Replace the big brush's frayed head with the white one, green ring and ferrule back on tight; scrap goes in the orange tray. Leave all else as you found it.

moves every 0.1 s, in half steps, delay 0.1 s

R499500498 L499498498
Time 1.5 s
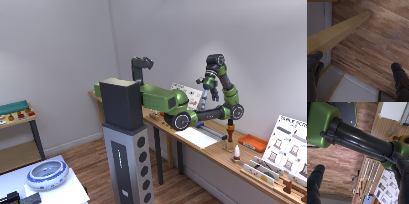C520 R567624579500600500565501576126t500425646i512574647m488574647e607649603 L419779801495588548435533432126t500575645i512426647m488426647e434711700

L487498490
L466498478
L441498461
L422498449
L413498440
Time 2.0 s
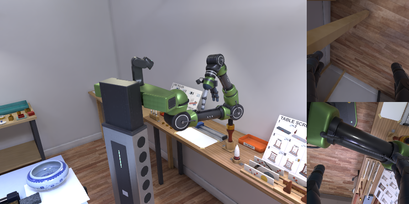C520 R567624579500600499564501576126t500425646i512574647m488574647e607649603 L414779797495588547435533432126t500575645i512426647m488426647e433713698

L410498440
L422498449
L436500458
L458500471
L477500482
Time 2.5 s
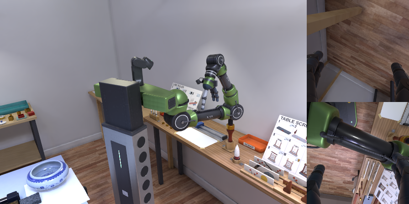C520 R567624579500600499565501576126t500425646i512574647m488574647e607649603 L398779787496588548435533432126t500575645i512426647m488426647e427720688

hold
hold
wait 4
L499496498
hold
hold
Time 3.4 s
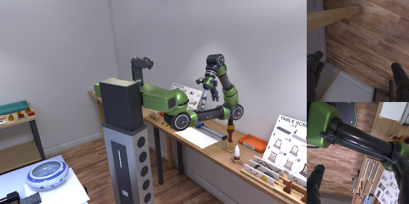C520 R567624579500600499565501576126t500425646i512574647m488574647e607649603 L396779786495588547435533432126t500575645i512426647m488426647e426721686

hold
R499498496
R499496496 L500494500
R499490496e500492500 L500488500e501490502
R500482497e498484501 L500478500e501480502
R499472498e500474503 L500470497e500470500
R499464498e500466503 L500462497e500462500
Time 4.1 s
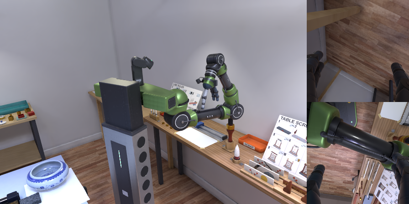C520 R567623579500600499565501576126t500425646i512574647m488574647e607647603 L396777786495588547435533432126t500575645i512426647m488426647e426720686

R499456498e500458503 L500454497e500454500
R500448497e500450503 L499446498e501448502
R500440497e500442503 L499438498e501444502
R499432496e500434503 L499432498e501442502
R498432497e500434503 L499432498e501442502
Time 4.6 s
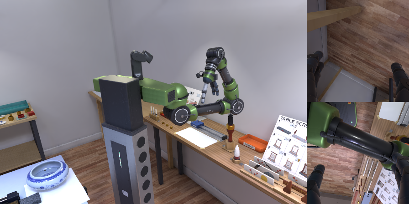C520 R567614579500600500564501576126t500425646i512574647m488574647e607639603 L396768786495588547435533432126t500575645i512426647m488426647e426711686

R498436497e500438503 L499436498e501442502
R499442498e500444503 L499440498e501442502
R499444498e500446503 L500442500e501442502
R500444497e498446501 L500442500e501442502
R499444496e498446501 L502442499e501444502
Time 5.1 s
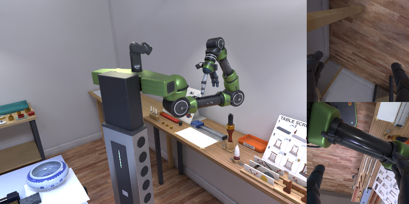C520 R567601579500600500565501576126t500425646i512574647m488574647e607626603 L396756786495588547435533432126t500575645i512426647m488426647e426699686

R499446496e498448501 L500444497e501444502
R498444497e500446503 L500442497e500444500
R499444498e500448503 L499444498e501444502
R499446498e500448503 L499444498e501444502
R500446497e500450503 L499446498e501444502
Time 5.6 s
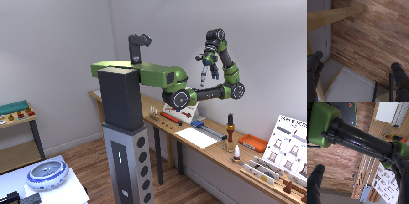C520 R567590579500600500565501576126t500425646i512574647m488574647e607615603 L396744786495588547435533432126t500575645i512426647m488426647e426688686

R500444497e498446501 L499442498e501444502
R499444496e500446503 L499442498e501444502
R498444497e500446503 L499442498e501444502
R498444497e500448503 L499444498e501444502
R499446498e500448503 L500444497e501444502
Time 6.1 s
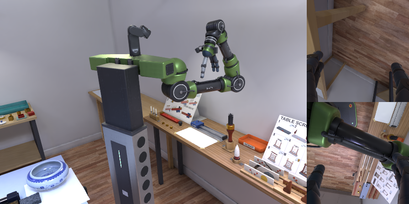C520 R567579579500600499565501576126t500425646i512574647m488574647e607604603 L396733786495588547435533432126t500575645i512426647m488426647e426677686

R500446497e500448503 L500446497e501444502
R500446497e498448501 L500446497e501444502
R499446496e498448501 L499446498e501444502
R499442496e500446503 L499442498e500444503
R498444497e500446503 L499442498e500444503
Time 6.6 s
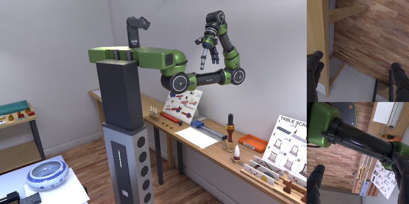C520 R567568579500600500565501576126t500425646i512574647m488574647e607593603 L396723786495588547435533432126t500575645i512426647m488426647e426666686

R498444497e498446504 L499442498e501444502
R499446498e498450504 L499444498e501444502
R500444497e500448503 L499444498e501444502
R500446497e498450501 L500444497e501444502
R499446496e498448501 L500444497e501442502
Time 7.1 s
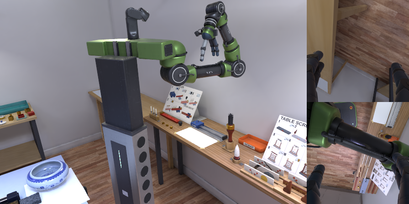C520 R567557579500600499565501576126t500425646i512574647m488574647e607582603 L396712786495588547435533432126t500575645i512426647m488426647e426655686

R498442497e500444503 L500440497e501442502
R498442497e500444503 L499440498e501442502
R498442497e500446503 L499442498e500442503
R500444497e500446503 L499442498e500442503
R500444497e500448503 L499442498e501442502
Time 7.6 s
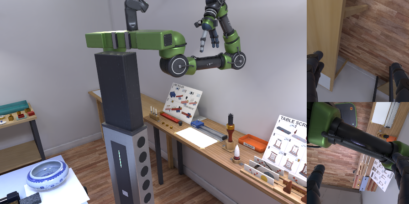C520 R567546579500600500565501576126t500425646i512574647m488574647e607570603 L396700786495588547435533432126t500575645i512426647m488426647e426644686

R500444497e500446503 L500440500e501442502
R499444496e500446503 L500442497e501444502
R498446497e500448503 L500444497e501444502
R498446497e500448503 L500446497e501444502
R498448497e498450504 L499448498e500444503
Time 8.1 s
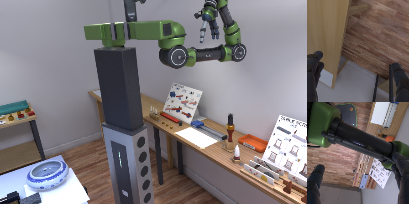C520 R567535579500600499565501576126t500425646i512574647m488574647e607559603 L396689786495588547435533432126t500575645i512426647m488426647e426633686

R499452496e498456501 L499452498e500444503
R499460496e498464501 L499458498e500446503
R499468496e498472501 L499466498e501458502
R500478497 L499476498e501472502
Le501486502
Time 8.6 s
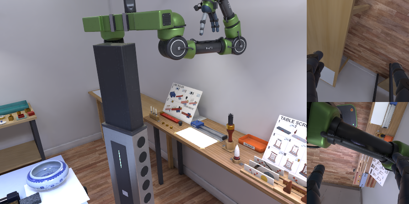C520 R567526579500600499565501576126t500425646i512574647m488574647e607550603 L396680786495588547435533432126t500575645i512426647m488426647e426622686

R499492498 L500492497
hold
hold
hold
R497490500500508510500t500502500i500498500m500498500 L517498490498506501500t500498500i500502500m500502500
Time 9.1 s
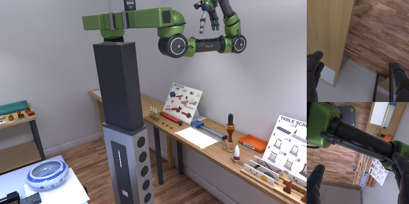C520 R567524579500600499564501576126t500425646i512574647m488574647e607549603 L396679786495588547435533432126t500575645i512426647m488426647e426621686

R494482505500516517500t500505502i500497501m500497501 L538498481500512503500t500495502i500504502m500504502
R492472509500526527500t500503500i500497500m500497500 L560500470498520504500t500497500i500503500m500503500
R494468512499532533500t500504500i500496500m500496500 L573500463498524507500t500496501i500503501m500503501
R496466515499534536500 L579498459498526507500t500488504i500510503m500510503
R500466520500536537500t500506499i500493499m500493499 L581498455498528507500t500497499i500505499m500505499
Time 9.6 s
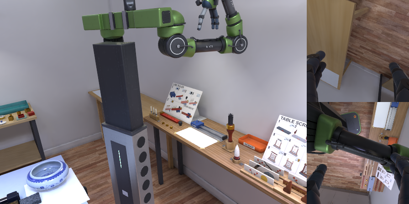C520 R566521581488599500572509569123t500429646i512570647m488570647e608549600 L404679782498588547428531438124t500571646i512430647m488430647e429624681

R501466524502538536500t500503500i500499500m500499500 L580498450496528505500i500507499m500507499
R505468526501538534500t500511503i500492502m500492502 L579496449495528506500t500499497i500506498m500506498
R507474530502540533500t500504500i500496500m500496500 L579496446495528506500t500499499i500498499m500498499
R512478529501540532500t500507499i500492499m500492499 L581494445496528508500t500489502i500505501m500505501
R515486531503542530500t500506498i500492499m500492499 L583492441498530507500t500496500i500503500m500503500
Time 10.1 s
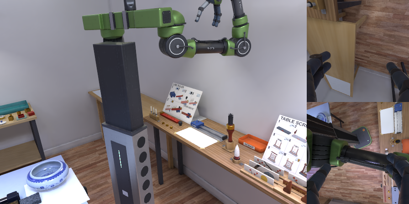C520 R566514586464593506583528548106t500439648i512562648m488562648e610552593 L420679773502590544416526452108t500565646i512439647m488439647e435629670

R520494530503544528500t500508499i500491499m500491499 L585492439496532505500t500493499i500508499m500508499
R523506530504546525500t500505500i500499500m500499500 L587490435495532506500t500496499i500500499m500500499
R524514529502546523500t500508500i500493500m500493500 L588490434495534506500t500493500i500504500m500504500
R526526528503548520500t500502500i500497500m500497500 L590490430495534506500t500498500i500502500m500502500
R526536528503548518500t500510500i500489500m500489500 L592488429495536506500t500492500i500509500m500509500
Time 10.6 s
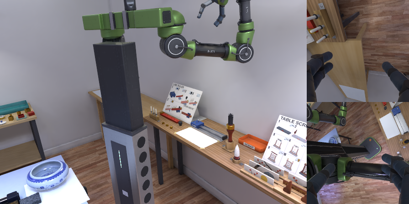C520 R570514593451585520587544523089t500447646i512554647m488554647e610560585 L438677760506591541407520470095t500556646i512443647m488443647e438632658

R526550528504550515500t500511500i500488500m500488500 L593488428495536506500t500490500i500511500m500511500
R525562526502550513500t500511500i500488500m500488500 L595488427495538506500t500489500i500511500m500511500
R524574525501550512500t500503500i500497500m500497500 L595488427495538506500t500496500i500503500m500503500
R522582523500550510500t500513498i500490499m500490499 L597488426495540506500t500487498i500510499m500510499
R520590523500552507500t500502500i500498500m500498500 L598488424495540506500t500498500i500501500m500501500
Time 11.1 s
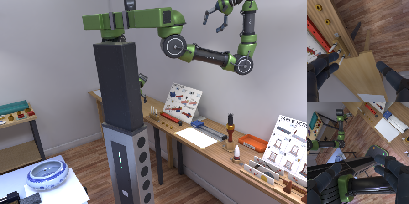C520 R576524599452579538584554494062t500460646i512540647m488540647e607574576 L457675746511593536401514494072t500544646i512456647m488456647e438633647

R517598522499552506500t500512498i500490499m500490499 L600488423495542506500t500488498i500510499m500510499
R514602522499552506500t500497500i500501500m500501500 L600488423495542506500t500504500i500499500m500499500
R512606523499552506500i500501500m500501500 L601490422495544506500
R512606523499552506500t500495501 L603490424495544506500i500497500m500497500
R512608523499552506500 L604490422494544505500
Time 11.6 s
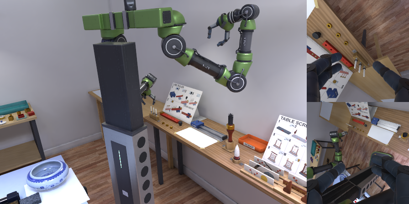C520 R581543604464577553574558465052t500465645i512535646m488535646e596595568 L477672730515594529403509522062t500539645i512460646m488460646e436634641

R514608522499550506500 L605490420494544505500
R518608521499550506500 L606488418495546504500
R522606519498550507500 L607490416496546505500
R526606515496552508500 L608490414495546506500
R531608512494550509500 L610490413495546506500
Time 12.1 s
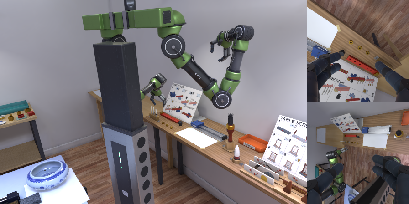C520 R585565609481576562554561442055t500463646i512536646m488536646e576615566 L499671714518596521414505551066t500542645i512459646m488459646e437634641

R538612507492550509500 L611488412495546506500
R543614501487548510500 L611488412495546506500
R547618493484548509500 L612488409495544506500
R547620483482544509500 L612486409495544506500
R546624475480542510500 L611486408496542508500
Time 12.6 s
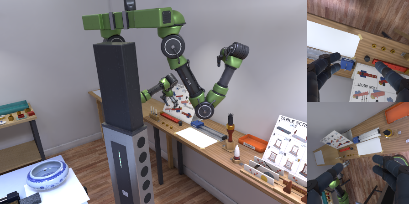C520 R594588611496579561527560424055t500463646i512536646m488536646e554627566 L521669696518598513433503575066t500542645i512459646m488459646e445633644

R543626468476540511500 L610484406496542508500
R540628460472538509500 L610482406494542509500
R537626453469534508500 L608480404494540509500
R532624446466530508500 L606478404494540509500
R526620438464528509500 L603476401494538509500
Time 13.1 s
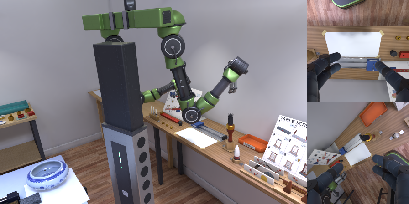C520 R604614604505588547501547412055t500463646i512536646m488536646e538632567 L544666677514599505458501591066t500542645i512459646m488459646e460630644

R521616432463526507500 L600472400494538509500
R515612426462524509500 L598468397494538509500
R511606422462522509500 L594464395494536509500
R505598419462518509500 L590460393496536511500
R502590419462516509500 L582458396496534511500
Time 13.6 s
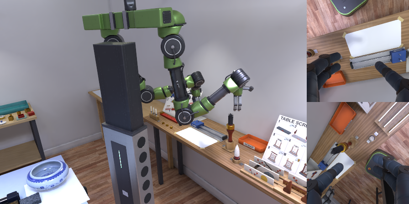C520 R609638590505597523482523405055t500463646i512536646m488536646e529633567 L564661657507600499482502598066t500542645i512459646m488459646e479623640

R496574428466512508500 L566462408497530510500
R494556442472510506500 L549468426498524507500
R493534463482506503500 L529478451
hold
R495504494
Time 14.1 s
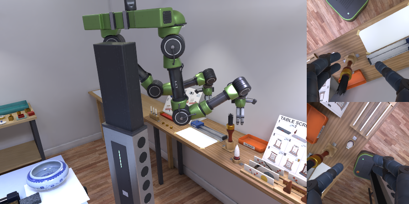C520 R609653576500600502473502404055t500463646i512536646m488536646e525633568 L578654639500600497502503600066t500542645i512459646m488459646e493614633

hold
hold
hold
L497498500
L496498501
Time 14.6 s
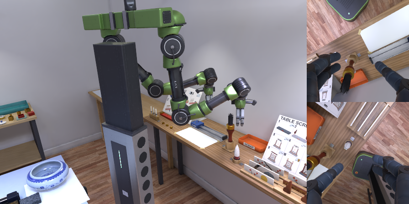C520 R609654575500600500472500404055t500463646i512536646m488536646e525633568 L578653638500600496502504600066t500542645i512459646m488459646e493613633

R494496499
hold
hold
hold
hold
B501499499
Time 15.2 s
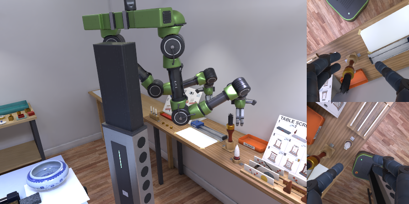C520 R608653575500600500472500404055t500463646i512536646m488536646e525633568 L578653638500600496502504600066t500542645i512459646m488459646e493613633

B508494494
B519486483
B532476472
B540469465
R514506502500500503500 B542467464
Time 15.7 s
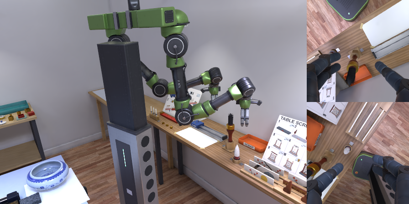C520 R616652569501600500467501406055t500463646i512536646m488536646e533633567 L590652634501600497508503600066t500542645i512459646m488459646e504613633

B538471468
L496498498 B528479476
B514489487
R474488499
hold
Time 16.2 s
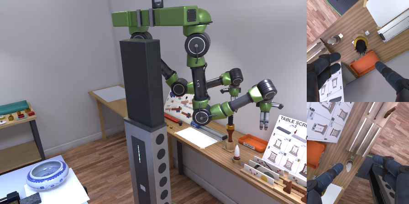C520 R636654560499600500459500409055t500463646i512536646m488536646e550633565 L615654627499600497517504599066t500542645i512459646m488459646e527614633

hold
hold
hold
hold
hold
